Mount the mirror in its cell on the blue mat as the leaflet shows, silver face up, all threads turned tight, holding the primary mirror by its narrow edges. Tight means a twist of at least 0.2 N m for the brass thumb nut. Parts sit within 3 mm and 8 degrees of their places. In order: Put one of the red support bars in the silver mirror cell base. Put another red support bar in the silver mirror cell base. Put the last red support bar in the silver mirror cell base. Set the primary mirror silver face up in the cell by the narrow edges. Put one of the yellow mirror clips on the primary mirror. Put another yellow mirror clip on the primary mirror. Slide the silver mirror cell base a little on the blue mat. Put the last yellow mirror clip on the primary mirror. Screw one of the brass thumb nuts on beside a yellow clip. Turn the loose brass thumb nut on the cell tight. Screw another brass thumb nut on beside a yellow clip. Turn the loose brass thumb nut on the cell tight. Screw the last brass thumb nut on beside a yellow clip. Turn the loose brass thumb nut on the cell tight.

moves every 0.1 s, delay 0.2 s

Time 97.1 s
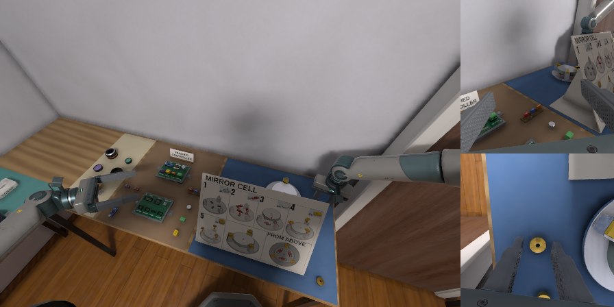C548 R598696349500600500410501544042e640572302 L415650346591516539542478412128e355614238

R500504500
R499508500
R499511500
R500511500
hold
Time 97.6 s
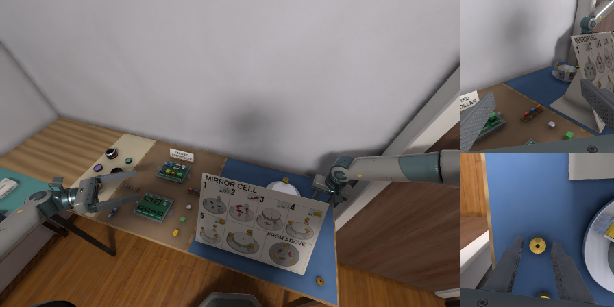C548 R598698350500600500410500544042e639573303 L415650346591516539542478412128e355614238

R500504499
hold
hold
hold
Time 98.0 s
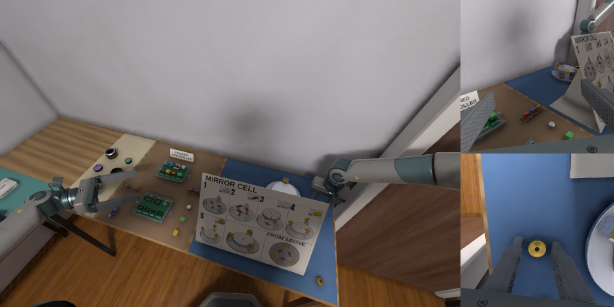C548 R598700350500600499410501544042e638574303 L415650346591516539542478412128e355614238

R500499499501499501460
R500499499500499501460
R501499499500500500473
R501499499500500500500
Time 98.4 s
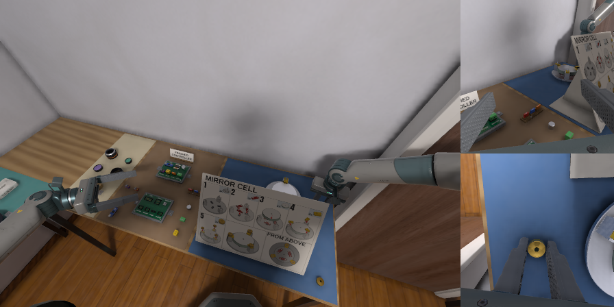C548 R598701350500600500410500543024e638574303 L415650346591516539542478412128e355614238

R500495500
R499487500
R494479505500497500500
R487473511500492500500
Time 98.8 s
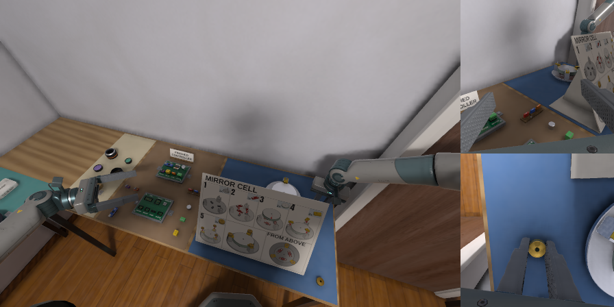C548 R598699350500600500410500543024e639574302 L415650346591516539542478412128e355614238

R481473517500486500500
R476476522500481500500
R474480522500478500500
R475483523500476500500
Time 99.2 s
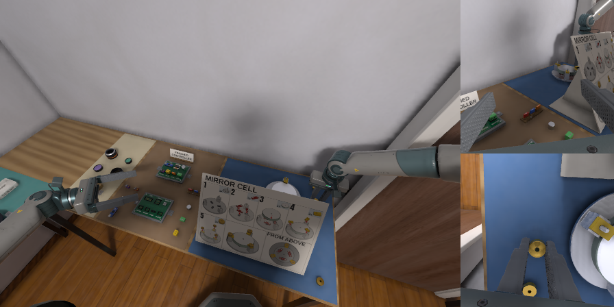C548 R593691355500600500405500532024e637570306 L415650346591516539542478412128e355614238

R476485522500476500500
R477486521500476500500e478495520
R477487520500476500500e478494520
R477487520501476500500
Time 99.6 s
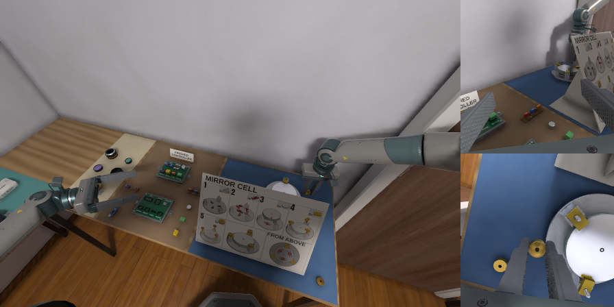C548 R584686362500600500400500505024e630568312 L415650346591516539542478412128e355614238

R477488521501476500500
R475487522501476500500
R474487524500476500500
R473488524500478500500
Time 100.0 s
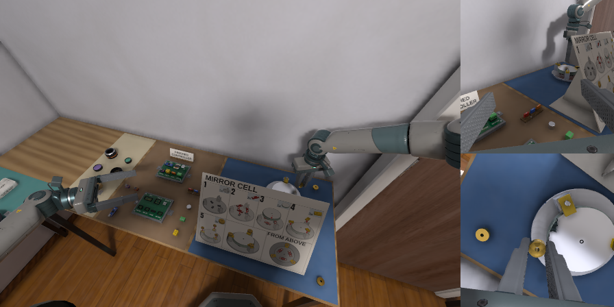C548 R577682369500600500403500478024e624565317 L415649346591516539542478412128e355614237

R475492522500482500500
R479499518501487500500
R487504512
R494504506
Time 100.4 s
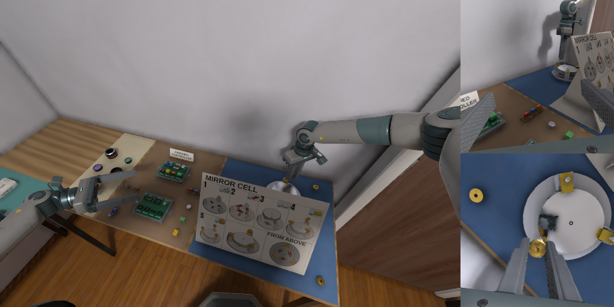C548 R568679377500600500410500457024e616566322 L415649346591516539542478412128e355614237

R498501502500499501500
hold
hold
hold
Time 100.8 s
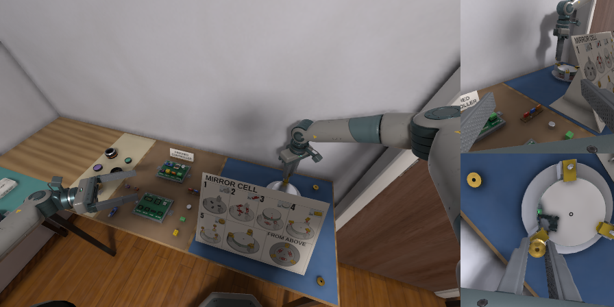C548 R566680378500600500411500454024e613567323 L415649346591516539542478412128e355614237

R502501498
R502503498500500499500
R503506498
R502507499
R501507499
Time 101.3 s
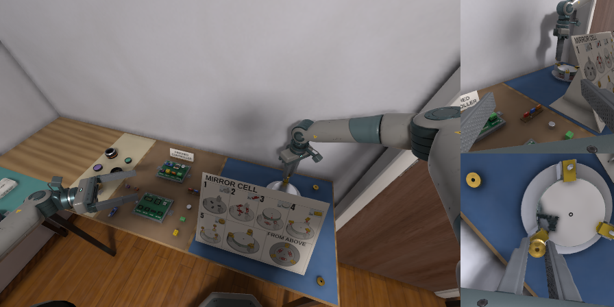C548 R567681378500600500411500454024e613567324 L415649346591516539542478412128e355614237

R501507499
R501506499
R501505499500503500500
R501503499500522500500
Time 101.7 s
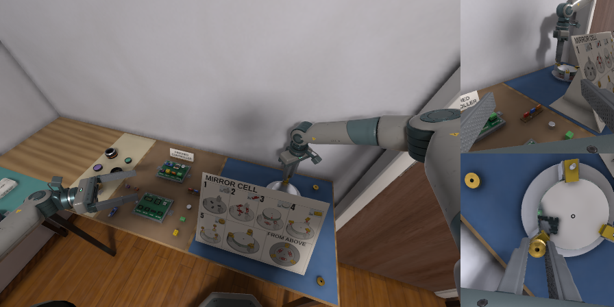C548 R567684378501600500411500454024e612569324 L415649346591516539542478412128e355614237

R500501499501544500500e497501501
R500501499501562500500
R500501499501569500500
R501501499500571500500e497501501
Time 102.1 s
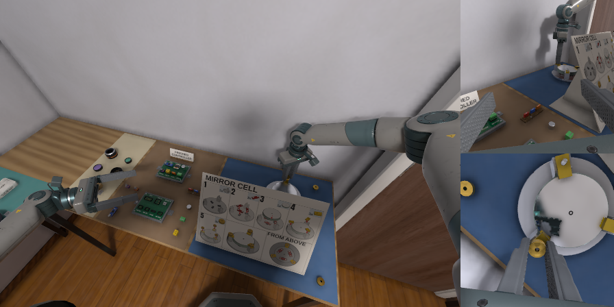C548 R567685378501600500402501481024e612570324 L415649346591516539542478412128e355614238

R501501499500571500500
R501501499500572500500
R501501499501572500500
R501501499501572500500e498500501
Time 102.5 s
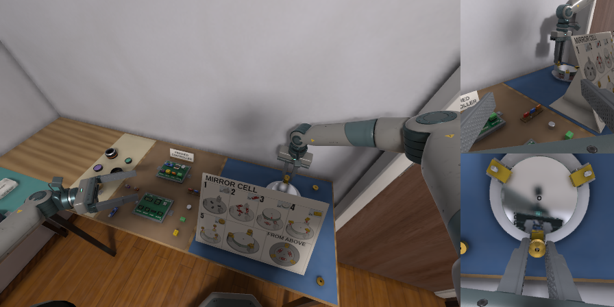C548 R567685378500600500418501557024e612570324 L415650346591516539542478412128e355614238

R501501499501571500500
R501501499500571500500
R501501499500572500500
R501501499500572500500
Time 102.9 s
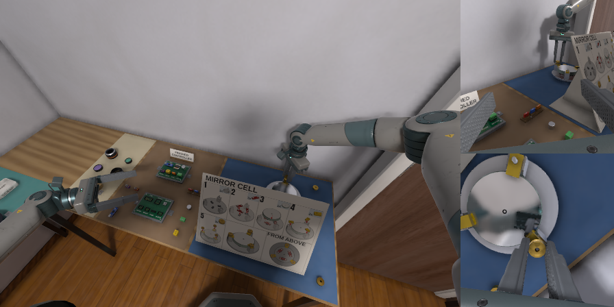C548 R567685378500600500484500599024e612570324 L415650346591516539542478412128e355614238

R501501499501572500500e497500502
R501501499501572500500
R501501499500568500500
R501501499500549500500
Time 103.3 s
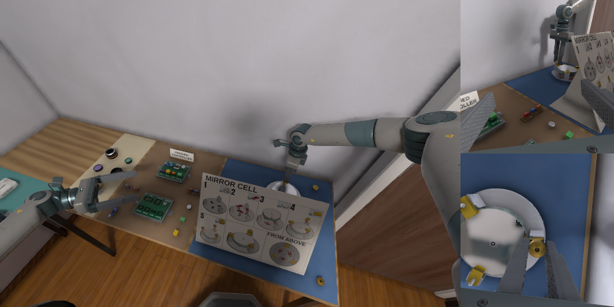C548 R567685379500600500561500579024e612570324 L415649346591516539542478412128e355614238

R501501498500527500500
hold
hold
hold
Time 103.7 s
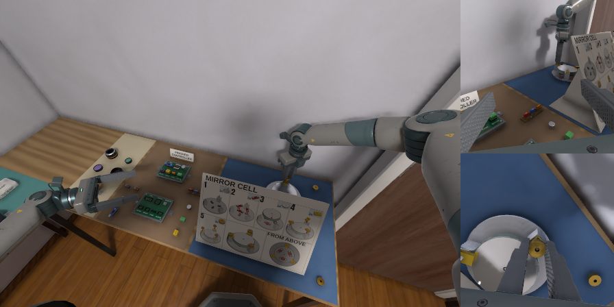C548 R567685379500600500593500538024e612570324 L415649346591516539542478412128e355614238

hold
R501501498500477500510
R501501498500454500509
R501499499500435500500
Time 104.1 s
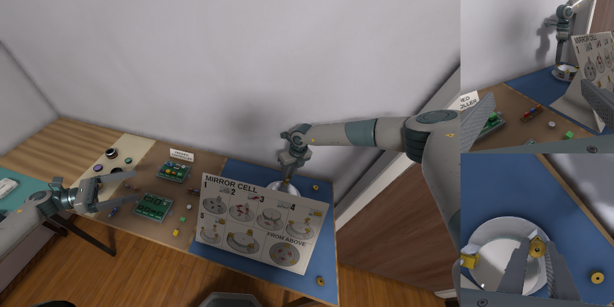C548 R567685378500600500593500537028e612570324 L415649346591516539542478412128e355614238

R500498499500429500500e497500502
R500499499500428500500
R500499499500428500500
R501499500500428500500
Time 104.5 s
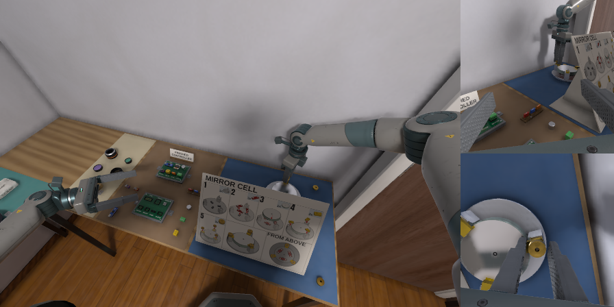C548 R567685378500600500548500588033e612570324 L415649346591516539542478412128e355614237

R501499499500427500500
R502499499500427500500e498501501
R501499499500427500500
R501499499500428500500
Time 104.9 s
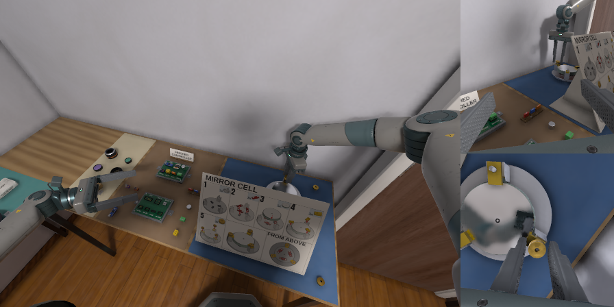C548 R567685378500600500469500595033e612570324 L415649346591516539542478412128e355614237

R501499499500428500500
R501499499499428500500
R501499499499427500500e497500501
R501499499500427500500
